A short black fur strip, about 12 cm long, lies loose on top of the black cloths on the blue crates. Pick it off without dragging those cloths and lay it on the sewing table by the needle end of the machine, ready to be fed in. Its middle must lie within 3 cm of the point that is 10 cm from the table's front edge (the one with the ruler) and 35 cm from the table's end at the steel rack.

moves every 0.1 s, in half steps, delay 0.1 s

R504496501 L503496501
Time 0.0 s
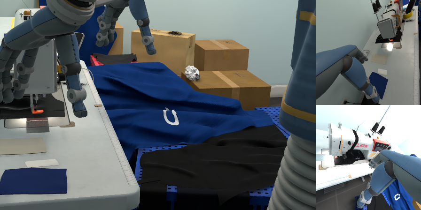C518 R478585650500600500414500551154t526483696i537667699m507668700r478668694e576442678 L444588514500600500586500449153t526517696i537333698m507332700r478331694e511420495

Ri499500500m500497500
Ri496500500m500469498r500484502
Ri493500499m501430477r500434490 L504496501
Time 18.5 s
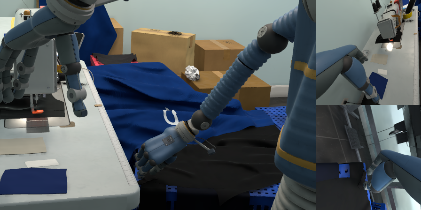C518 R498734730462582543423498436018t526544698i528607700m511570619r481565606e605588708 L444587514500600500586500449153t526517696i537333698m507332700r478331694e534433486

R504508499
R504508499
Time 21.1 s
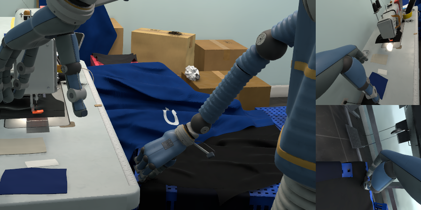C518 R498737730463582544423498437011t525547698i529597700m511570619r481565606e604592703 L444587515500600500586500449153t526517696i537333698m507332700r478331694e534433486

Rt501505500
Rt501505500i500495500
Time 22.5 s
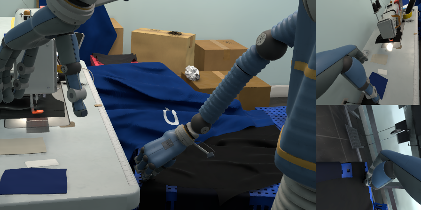C518 R498737730462582543423498437000t526559698i530585701m511570616r481565603e604592702 L444587515500600500586500449153t526517696i537333698m507332700r478331694e534433486

Rm500500495r500501495
Rm500500495
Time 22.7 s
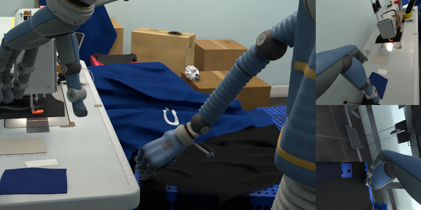C518 R498737730462582543423498437000t525559698i530584701m511570613r481565601e604592702 L444587514500600500586500449153t526517696i537333698m507332700r478331694e534433486

Rm500500495r500501496
Rm500500495r500501496
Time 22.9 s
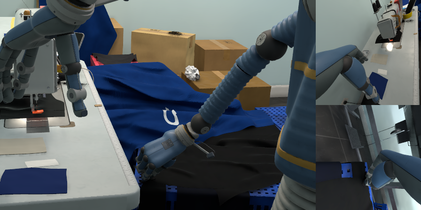C518 R498737730462582543423498437000t525559698i530584701m511570609r481566597e604592702 L444587514500600500586500449153t526517696i537333698m507332700r478331694e534433486

Rm500500495r500501496
Rm500500495r500501496
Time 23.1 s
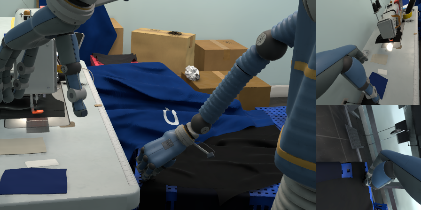C518 R498737730462582543423498437000t525559698i530584701m511570606r481567594e604592702 L444587514500600500586500449153t526517696i537333698m507332700r478331694e534433486

Rm500501497r500501497
Rm500502498r500502498
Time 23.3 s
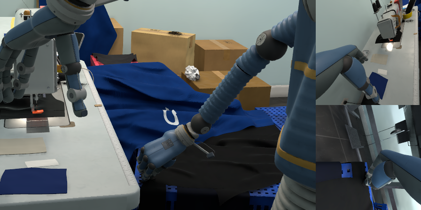C518 R498737730462582543423498437000t525559698i530584701m511570604r481567592e604592702 L444587514500600500586500449153t526517696i537333698m507332700r478331694e534433486

Rm500502499
Rr500501499
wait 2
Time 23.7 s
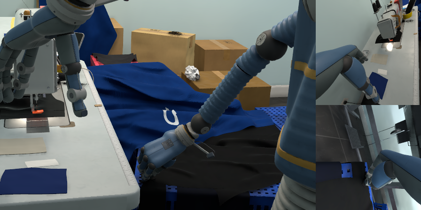C518 R498737730462582543423498437000t525559698i530584701m511572601r481569590e604592702 L444587515500600500586500449153t526517696i537333698m507332700r478331694e534433486

R508492499
R508482499
R508468499
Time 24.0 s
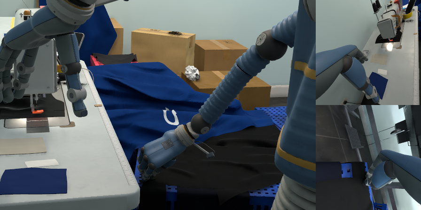C518 R498737730462582543423498437000t525559698i530584701m511572601r481569590e604591704 L444588515500600500586500449153t526517696i537333698m507332700r478331694e534433486

R504452499
R504438499
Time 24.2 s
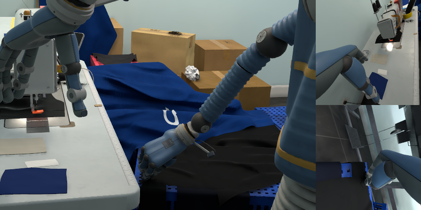C518 R498735730463582544423498437000t525559698i530584701m511572601r481569590e605589706 L444588515500600500586500448153t526517696i537333698m507332700r478331694e534433486

R503430497
R503432497e521452552
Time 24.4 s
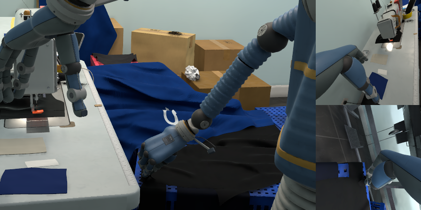C518 R498731730463582544422499437000t525559698i530584701m511572601r481569590e606585711 L444587515500600500586500448153t526517696i537333698m507332700r478331694e534433486

R502438495e519460542
R502458495
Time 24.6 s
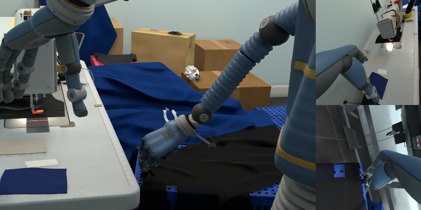C518 R498724730463582544422499437000t525559698i530584701m511572601r481569590e610579719 L444587514500600500586500449153t526517696i537333698m507332700r478331694e534433486

R502476495
hold
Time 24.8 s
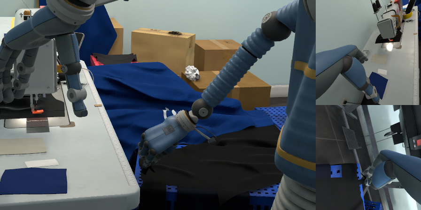C518 R498721730463582544423499437000t525559698i530584701m511572601r481569590e611577720 L444587514500600500586500449153t526517696i537333698m507332700r478331694e534433486

hold
hold
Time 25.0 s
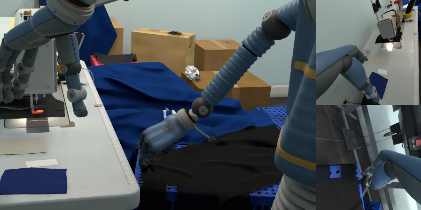C518 R498721730463582544423499437000t525559698i530584701m511572601r481569590e611577721 L444588514500600500586500449153t526517696i537333698m507332700r478331694e534433486

R505472490
R505446483
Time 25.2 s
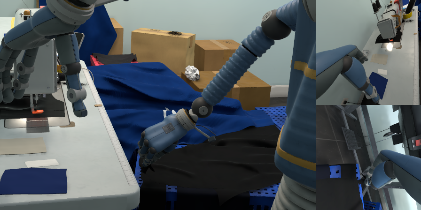C518 R498721730463582543423498437000t525559698i530584701m511572601r481569590e611577721 L444588514500600500586500449153t526517696i537333698m507332700r478331694e534433486

R506422475
R506412468
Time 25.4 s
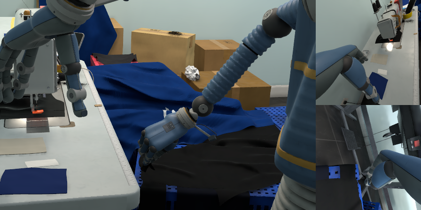C518 R498718729463582544423498437000t525559698i530584701m511572601r481569590e612574723 L444588515500600500586500449153t526517696i537333698m507332700r478331694e534433486

R504402458
R503390450499500498500
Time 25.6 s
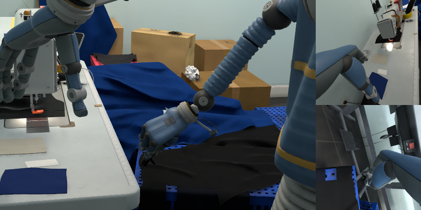C518 R499708726462581544423498437000t525559698i530584701m511572601r481569590e610561728 L444587515500600500586500449153t526517696i537333698m507332700r478331694e534433486

R503380442499502498500
R502376434
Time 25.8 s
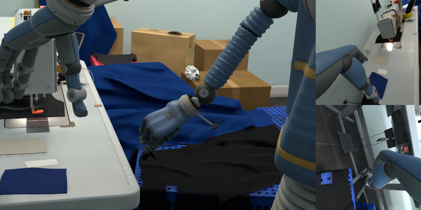C518 R499702723462581544423497437000t525559698i530584701m511572601r481569590e608556729 L444588514500600500586500449153t526517696i537333698m507332700r478331694e534433486

R500380428
R498382422501502496500
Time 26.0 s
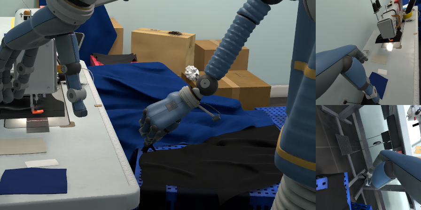C518 R499691717461581544422497437000t525559698i530584701m511572601r481569590e604543730 L444588514500600500586500449153t526517696i537333698m507332700r478331694e534433486

R495386419e442378461
R493388413501502496500e443384454
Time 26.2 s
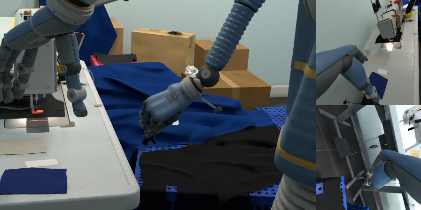C518 R498681710462581544422497438000t525559698i530584701m511572601r481569590e600532728 L444588515500600500586500449153t526517696i537333698m507332700r478331694e534433486

R491392410e445392447
R492394405499504498500e444394437
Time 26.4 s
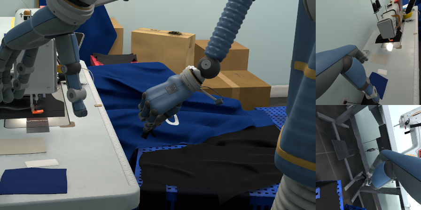C518 R498671703462582544422497438000t525559698i530584701m511572601r481569590e596522725 L444588515500600500586500449153t526517696i537333698m507332700r478331694e534433486

R489396402e442398427
R487400398e444402420
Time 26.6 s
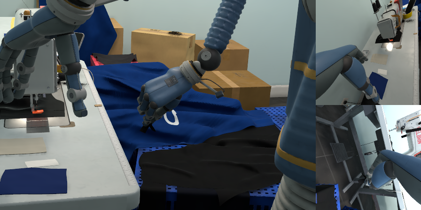C518 R497662695463582544421497439000t525559698i530584701m511572601r481569590e592512721 L444587515500600500586500449153t526517696i537333698m507332700r478331694e534433486

R485404397501502497500e450406418
R484406395
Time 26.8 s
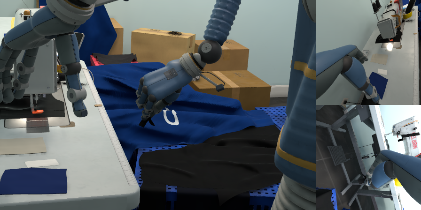C518 R496654686463582544420497439000t525559698i530584701m511572601r481569590e587504715 L444588514500600500586500449153t526517696i537333698m507332700r478331694e534433486

R481408392501502497500
R477410389499502498500
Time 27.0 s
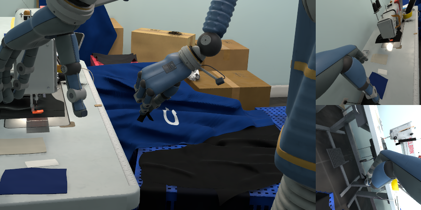C518 R494646678464582545420498440000t525559698i530584701m511572601r481569590e584496709 L444588514500600500586500449153t526517696i537333698m507332700r478331694e534433486

R477412387500502500500e460424393
R475416388500502500500e466430391
